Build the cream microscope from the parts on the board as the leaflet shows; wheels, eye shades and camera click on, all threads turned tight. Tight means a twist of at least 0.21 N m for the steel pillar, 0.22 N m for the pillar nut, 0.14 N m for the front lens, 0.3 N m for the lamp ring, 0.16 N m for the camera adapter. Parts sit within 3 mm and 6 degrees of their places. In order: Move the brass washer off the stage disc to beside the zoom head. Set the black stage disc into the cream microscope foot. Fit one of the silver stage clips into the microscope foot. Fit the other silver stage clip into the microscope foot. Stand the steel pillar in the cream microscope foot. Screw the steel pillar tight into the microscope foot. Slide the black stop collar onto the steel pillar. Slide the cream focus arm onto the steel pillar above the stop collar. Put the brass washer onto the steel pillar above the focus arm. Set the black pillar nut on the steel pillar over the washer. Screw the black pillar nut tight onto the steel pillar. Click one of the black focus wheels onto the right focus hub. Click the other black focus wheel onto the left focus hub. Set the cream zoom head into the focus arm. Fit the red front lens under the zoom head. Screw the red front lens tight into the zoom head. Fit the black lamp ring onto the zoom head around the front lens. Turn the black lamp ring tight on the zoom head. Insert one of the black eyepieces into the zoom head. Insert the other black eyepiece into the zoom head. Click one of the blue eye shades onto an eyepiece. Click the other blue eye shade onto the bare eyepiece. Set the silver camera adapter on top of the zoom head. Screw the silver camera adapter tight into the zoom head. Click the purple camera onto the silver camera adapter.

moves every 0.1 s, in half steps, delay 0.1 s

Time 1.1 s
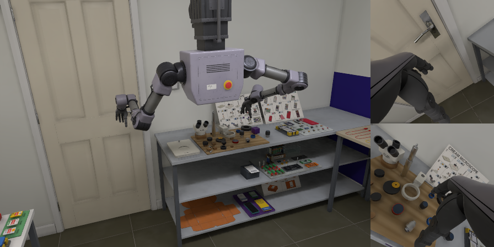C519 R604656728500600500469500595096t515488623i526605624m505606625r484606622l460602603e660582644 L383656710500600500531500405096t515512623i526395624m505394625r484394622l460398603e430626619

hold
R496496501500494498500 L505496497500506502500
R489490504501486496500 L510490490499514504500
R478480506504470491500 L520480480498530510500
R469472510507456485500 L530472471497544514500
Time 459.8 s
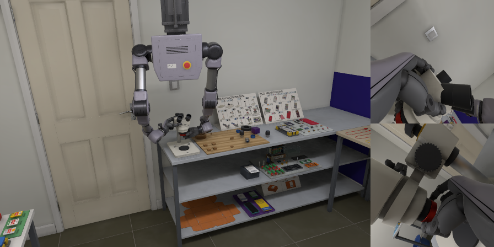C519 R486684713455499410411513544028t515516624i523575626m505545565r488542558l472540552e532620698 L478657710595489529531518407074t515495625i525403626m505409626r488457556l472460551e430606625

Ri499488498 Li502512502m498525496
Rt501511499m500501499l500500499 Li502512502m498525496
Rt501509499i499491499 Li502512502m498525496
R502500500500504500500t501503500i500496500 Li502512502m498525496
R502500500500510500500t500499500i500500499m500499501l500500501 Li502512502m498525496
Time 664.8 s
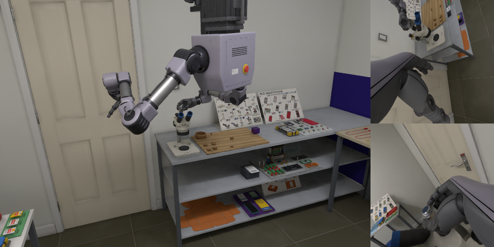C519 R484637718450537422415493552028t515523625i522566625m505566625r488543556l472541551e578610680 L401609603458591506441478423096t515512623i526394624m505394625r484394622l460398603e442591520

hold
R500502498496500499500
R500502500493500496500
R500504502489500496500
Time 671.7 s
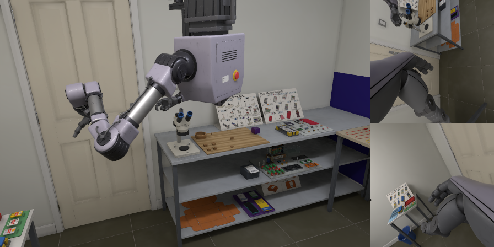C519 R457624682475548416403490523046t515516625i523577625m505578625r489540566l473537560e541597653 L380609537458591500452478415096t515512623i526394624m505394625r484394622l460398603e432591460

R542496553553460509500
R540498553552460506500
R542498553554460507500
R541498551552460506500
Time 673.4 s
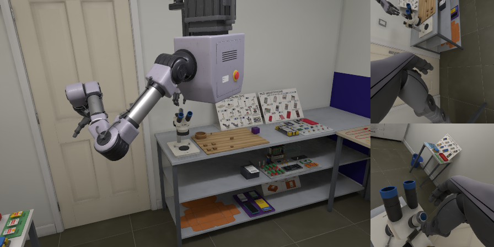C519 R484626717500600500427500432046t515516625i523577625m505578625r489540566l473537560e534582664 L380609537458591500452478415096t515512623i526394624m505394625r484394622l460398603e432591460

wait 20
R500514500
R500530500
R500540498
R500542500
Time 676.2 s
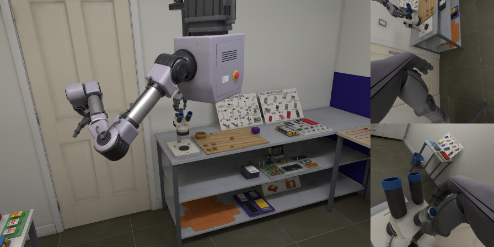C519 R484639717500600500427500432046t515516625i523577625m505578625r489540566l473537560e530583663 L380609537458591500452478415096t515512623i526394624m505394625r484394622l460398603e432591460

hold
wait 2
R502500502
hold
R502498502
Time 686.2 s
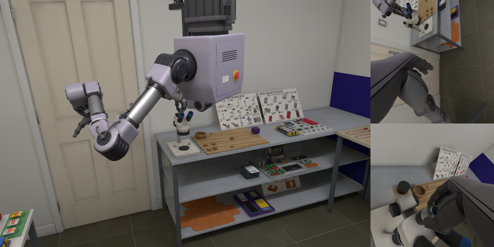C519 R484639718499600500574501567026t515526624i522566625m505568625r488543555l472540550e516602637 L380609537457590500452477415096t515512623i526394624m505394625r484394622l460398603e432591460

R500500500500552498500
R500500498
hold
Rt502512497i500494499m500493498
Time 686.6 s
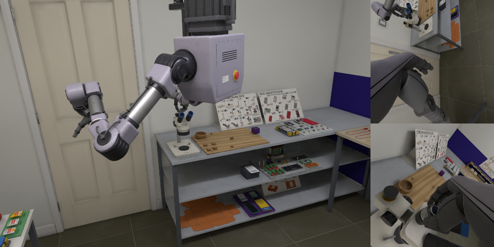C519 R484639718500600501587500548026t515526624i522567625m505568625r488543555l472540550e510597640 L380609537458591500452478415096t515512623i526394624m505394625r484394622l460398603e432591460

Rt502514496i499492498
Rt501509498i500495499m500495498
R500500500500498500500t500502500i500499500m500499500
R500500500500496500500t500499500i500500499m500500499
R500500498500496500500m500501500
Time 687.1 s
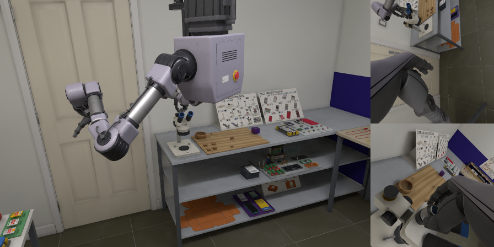C519 R484639718500600500587500550029t515525624i522568625m505570625r488543555l472540550e511597640 L380609537458591500452478415096t515512623i526394624m505394625r484394622l460398603e432591460

R500500500500486500500t500499500i500501500
R500500500500460500500i500501500m500501500
R500502500500434500500t500496500i500504500m500504500
R500502498500412500500t500493500i501506500m500507500r500498504l500498504
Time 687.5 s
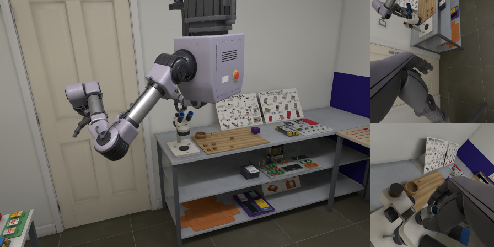C519 R484639718500600500569500573032t515524624i523570625m505572625r488543555l472540550e517603636 L380609537458591500452478415096t515512623i526394624m505394625r484394622l460398603e432591460

R498500498500398500500t500494500m500505500r500497506l500499504
R500500498500392500500t500497500m500501500r500498508l500499505
R500500500500392502500m500499500l500499505
R500500500500392502500r500500504
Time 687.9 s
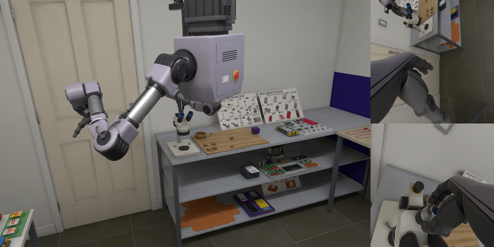C519 R483639718501600500496500600042t515518624i523575625m505576625r489540563l473539556e537611634 L380609537458591500452478415096t515512623i526394624m505394625r484394622l460398603e432591460

R500498498500394502500r500500503l500499503
R500498498500392502500
R500498498500394502500l500500501
R502498498499394504500
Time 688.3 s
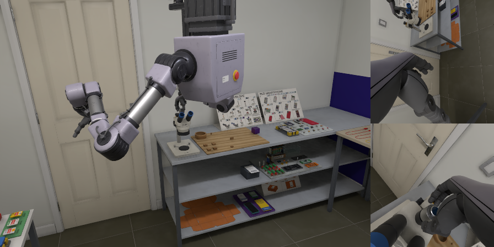C519 R483639717502600501425501567042t515518624i523575625m505575625r489540566l473538559e555607643 L380609537458591500452478415096t515512623i526394624m505394625r484394622l460398603e432591460

R502498500497392504500
R502498502498392502500
R502498502498394502500
R504498503498394502500
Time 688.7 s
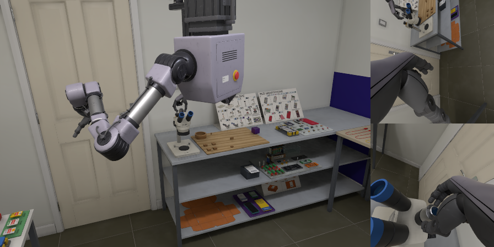C519 R484640717501600501400501491042t515518624i523575625m505575625r489540566l473538559e552596655 L380609537458591500452477415096t515512623i526394624m505394625r484394622l460398603e432591460

R502496502498402502500
R498496500498412500500
R498496498498436500500
R499496496498468500500
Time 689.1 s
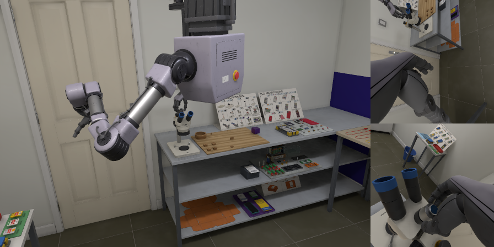C519 R484639717499600501425500434042t515518624i523575625m505575625r489540566l473538559e532584663 L380609537457590500452477415096t515512623i526394624m505394625r484394622l460398603e432591460

R500500498498490498500
hold
hold
hold
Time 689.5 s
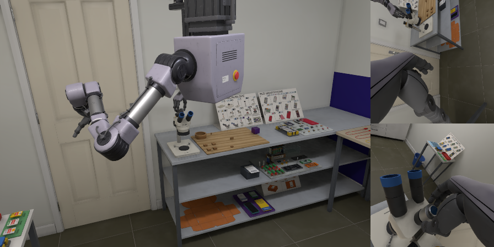C519 R484639717500600500428500430042t515518624i523575625m505575625r489540566l473538559e529582663 L380609537458591500452478415096t515512623i526394624m505394625r484394622l460398603e432591460

hold
hold
R498498498
hold
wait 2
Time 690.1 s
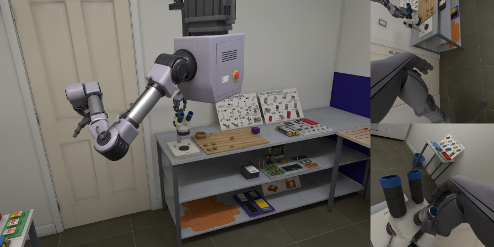C519 R484639717500600500428500430042t515518624i523575625m505575625r489540566l473538559e529582663 L380609537458591500452478415096t515512623i526394624m505394625r484394622l460398603e432591460

R502502500500502500500t500502500i500499500m500498500
R502502500500504500500t500505500i500495500m500495500
R502500500500504500500t500505500
R502500500500504500500t500505500m500495500
R500500500500508500500t500499500i500496500m500495500
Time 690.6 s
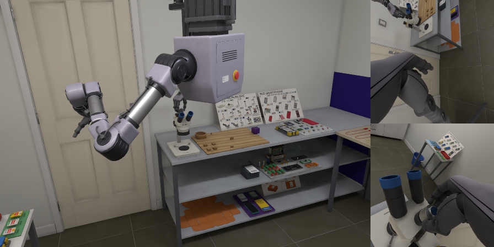C519 R484639717500600500427500432034t515522624i523571625m505571625r489540566l473538559e531583663 L380609537458591500452478415096t515512623i526394624m505394625r484394622l460398603e432591460

R500500500500516500500i500496500
R500502500500536500500t500501500i500499500m500499500
R500502500500560500500t501514497i500497499m500496498r500500499
R500502500500582500500t503530491i499489497m500488495r500500497l500500498
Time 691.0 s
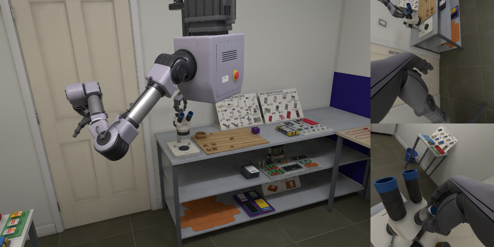C519 R484639717501600500414501449031t515522624i522568625m505568625r489540566l473538559e541590660 L380609537458591500452478415096t515512623i526394624m505394625r484394622l460398603e432591460

R498500500500598502500t505541483i499481494m500481491
R496500499500606502500t504537485i499482494r500500497l500500497
R496500499502606502500t504535486m500481492r500500497
R496500499502608502500t504532488i499484495m500483493l500500498
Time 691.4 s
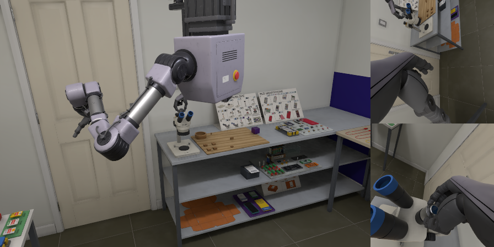C519 R484639717501600499402502519026t514526624i522567625m505567625r489540563l473538557e558600650 L380609537458591500452478415096t515512623i526394624m505394625r484394622l460398603e432591460

R496500501502608502500t504528490i499487496m500486495r500500497l500500498
R498500502502608500500t505523493i499490497m500488496r500501497l500500498
R498500502502606498500t505520495i499492498m500490497l500501498
R497500504500606498500t504516496i499493498m500491497r500501497l500501498
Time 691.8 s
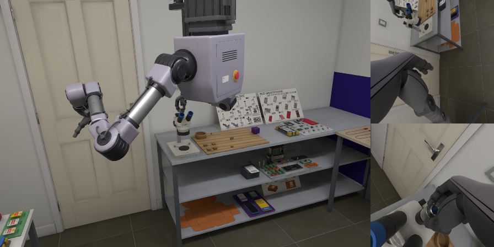C519 R484639717500600499447500585026t514526624i522567625m505568625r488541559l473538554e549610638 L380609537458591500452477415096t515512623i526394624m505394625r484394622l460398603e432591460

R498500502500606498500t503514497i499494499m500492498r500501498l500501498
R498500502500608498500t502513497r500501498l500501498
R500500502500608498500t503515496m500491497r500501499
R500500502501608496500t503517496i499493498r500501499l500501499
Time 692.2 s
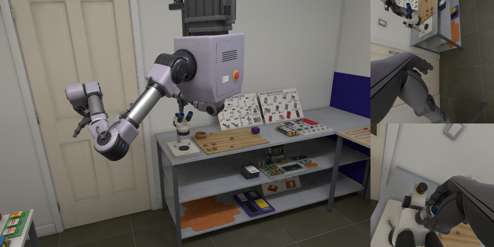C519 R484639718499600499524501597027t515525624i522567625m505567625r488542556l472539552e528609634 L380609537457591500452477415096t515512623i526394624m505394625r484394622l460398603e432591460

R500500500501604496500
R500500500500590498500
R500500500498570498500t503518495
R500500500498540498500
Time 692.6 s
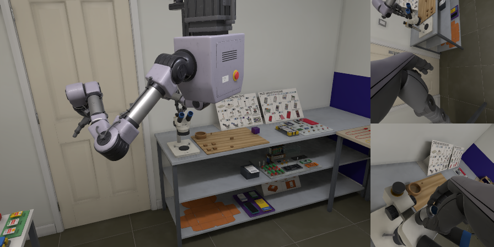C519 R484639718499600501582501557027t515525624i522567625m505567625r488543556l472540551e512599639 L380609537457590500452477415096t515512623i526394624m505394625r484394622l460398603e432591460

R498500500498516498500i499493498m500491497
Rt503519495i499492498m500490496
hold
Rt502517496i499492498m500491497
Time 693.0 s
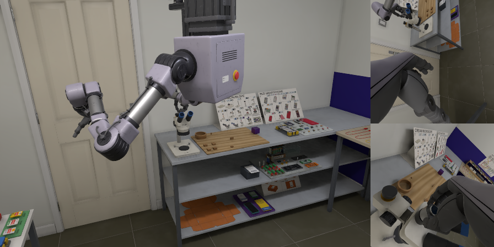C519 R484639718500600500588500547027t515525624i522567625m505567625r488543556l472540551e510597640 L380609537458591500452478415096t515512623i526394624m505394625r484394622l460398603e432591460

R500500500500498500500t501507499i500497500m500496499
R500500500500496500500t500499500i500501500m500501500
R500500500500496500500
R500500500500494500500t500499500m500501500
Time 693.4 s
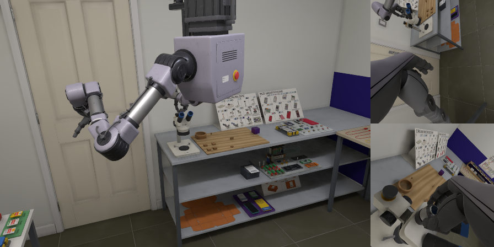C519 R484639718500600500587500549030t515524624i522568625m505569626r488543556l472540551e511597640 L380609537458591500452478415096t515512623i526394624m505394625r484394622l460398603e432591460

R500500500500474500500i500501500
R500500500500446500500t500498500i500502500m500502500
R500502498500420500500t500494500i501506500m500507500r500499502l500499502
R498502498500404500500r500499505l500499504
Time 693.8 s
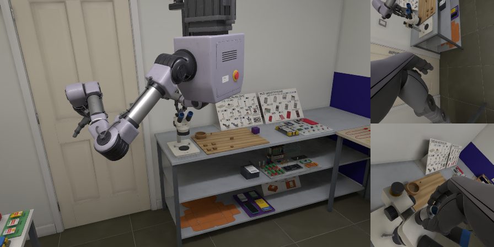C519 R484639718500600500564500577035t515521624i523571625m505571626r488543556l472540551e519605636 L380609537458591500452478415096t515512623i526394624m505394625r484394622l460398603e432591460

R498502498500394500500t500497500m500504500r500499506l501498505
R500500498500392500500i500502500r500499505l500498505
R500498498502392502500r500499505l500499504
R500498498500392502500r500499504l500500503
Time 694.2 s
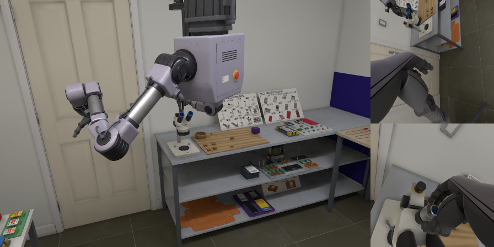C519 R484640717501600500489500599042t515518624i523575625m505576626r489541563l473537558e539611634 L380609537458591500452478415096t515512623i526394624m505394625r484394622l460398603e432591460

R500500498500392502500r500499503
R500500500499394504500
R502500498497394504500
R502498500498392502500
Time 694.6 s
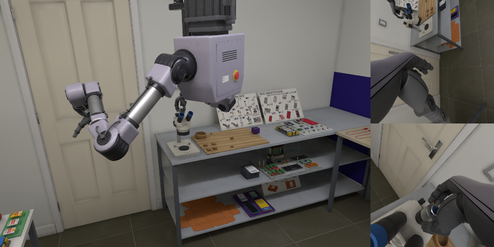C519 R484640717501600500420501560042t515518624i523575625m505575626r489540566l473538559e557605644 L380609537458591500452478415096t515512623i526394624m505394625r484394622l460398603e432591460

R502496502498392502500
R502496502498392502500
R502498502498394502500
R502498500498392502500
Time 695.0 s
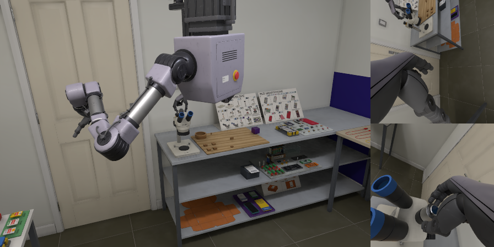C519 R485640717501600501401501483042t515518624i523575625m505575626r489540566l473538559e551595656 L380609537458591500452478415096t515512623i526394624m505394625r484394622l460398603e432591460

R500496500498404502500
R498496498496422499500
R499498496496452499500
R498498498498482500500
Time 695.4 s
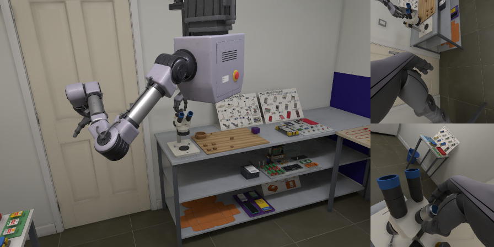C519 R484639717499600500426500432042t515518624i523575625m505575626r489540566l473538559e531583663 L380609537457590500452477415096t515512623i526394624m505394625r484394622l460398603e432591460

R500500498498496498500
hold
hold
hold
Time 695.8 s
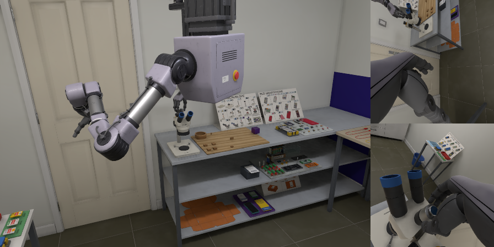C519 R484639717500600500428500431042t515518624i523575625m505575626r489540566l473538559e530582663 L380609537458591500452478415096t515512623i526394624m505394625r484394622l460398603e432591460

hold
Rt500502500i500499500m500498500
Rt500505500i500496500m500494500
R500498500500502500500t500505500i499492500
R500498500500504500500t500505500i500496500m500494500
R502500500500508500500t500501500i500496500m500495500
